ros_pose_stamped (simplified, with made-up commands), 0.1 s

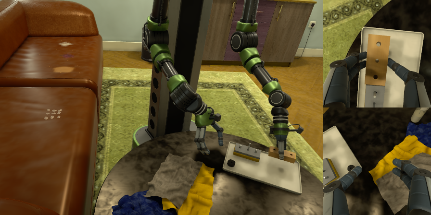R 438 -160 634, 57 10 -82, 17 -99 0, 70, tips 0 -44 145, 12 43 146, -12 43 146. L 517 178 550, 25 21 -95, 65 -76 0, 39, tips 0 28 145, 12 -28 146, -12 -28 146. Base. Camera 1006 -758 1284, -72 44 -53, 47 88 9
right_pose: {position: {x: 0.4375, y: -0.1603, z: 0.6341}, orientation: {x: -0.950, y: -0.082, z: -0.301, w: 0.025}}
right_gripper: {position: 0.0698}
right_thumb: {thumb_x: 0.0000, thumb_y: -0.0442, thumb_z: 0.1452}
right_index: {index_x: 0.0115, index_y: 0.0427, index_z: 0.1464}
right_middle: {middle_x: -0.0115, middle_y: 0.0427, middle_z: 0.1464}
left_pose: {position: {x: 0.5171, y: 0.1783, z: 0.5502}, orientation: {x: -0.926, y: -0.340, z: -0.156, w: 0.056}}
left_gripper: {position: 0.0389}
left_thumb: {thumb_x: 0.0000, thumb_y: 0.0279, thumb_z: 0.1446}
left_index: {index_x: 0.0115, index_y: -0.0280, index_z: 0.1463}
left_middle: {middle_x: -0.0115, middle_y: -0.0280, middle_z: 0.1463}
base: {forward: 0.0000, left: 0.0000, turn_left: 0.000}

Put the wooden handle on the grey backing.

right_pose: {position: {x: 0.4374, y: -0.1604, z: 0.6341}, orientation: {x: -0.950, y: -0.082, z: -0.301, w: 0.026}}
right_gripper: {position: 0.0704}
right_thumb: {thumb_x: 0.0000, thumb_y: -0.0445, thumb_z: 0.1452}
right_index: {index_x: 0.0115, index_y: 0.0431, index_z: 0.1464}
right_middle: {middle_x: -0.0115, middle_y: 0.0431, middle_z: 0.1464}
left_pose: {position: {x: 0.4908, y: 0.1546, z: 0.5830}, orientation: {x: -0.926, y: -0.340, z: -0.155, w: 0.057}}
left_gripper: {position: 0.0239}
left_thumb: {thumb_x: 0.0000, thumb_y: 0.0073, thumb_z: 0.1379}
left_index: {index_x: 0.0115, index_y: -0.0111, index_z: 0.1414}
left_middle: {middle_x: -0.0115, middle_y: -0.0110, middle_z: 0.1414}
base: {forward: 0.0001, left: -0.0001, turn_left: 0.000}
